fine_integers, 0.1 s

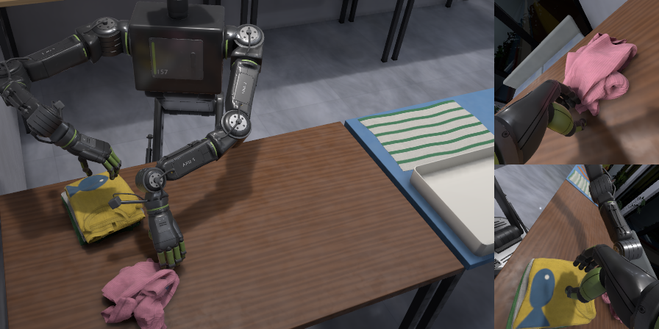R 455 -183 147, 1 2 -100, -17 99 2, 45, tips 15 17 125, 21 77 126, 4 77 125, -13 78 121, -27 79 109. L 652 5 16, 3 2 -100, -91 -42 -4, 33, tips 15 -23 124, 21 -71 126, 4 -71 125, -12 -72 121, -27 -74 109. Base. Camera 1481 164 1138, -74 4 -68, 0 100 6
45511,-18304,14718,-2694,31235,247,4534,1501,1678,12459,2105,7714,12561,369,7710,12545,-1258,7781,12139,-2723,7933,10931,65190,468,1650,-26161,16814,-317,3286,1459,-2296,12441,2092,-7084,12571,421,-7081,12517,-1213,-7152,12123,-2747,-7358,10909,0,0,0

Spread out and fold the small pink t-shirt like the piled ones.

45524,-18297,14708,-2695,31242,237,4464,1489,1648,12456,2106,7752,12559,367,7701,12547,-1257,7852,12135,-2738,7994,10936,65234,523,1506,-26174,16805,-262,3321,1503,-2405,12440,2189,-7281,12546,397,-7135,12521,-1214,-6849,12125,-2744,-7051,10908,-6,-8,4
